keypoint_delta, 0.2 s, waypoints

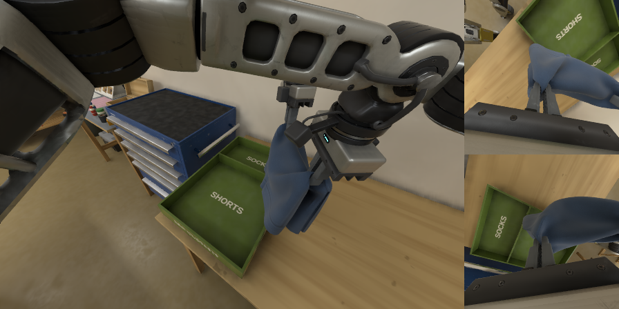R 169 237 406, 1 99 -15, 9 -15 -99, 4. L 167 237 211, 0 99 15, -1 -15 99, 8. Base. Head 0 40. Camera 1367, 0 65 76, 100 0 0

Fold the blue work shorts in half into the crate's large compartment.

R500500500501498495500500504 L500500500500500495500498504 B500500503
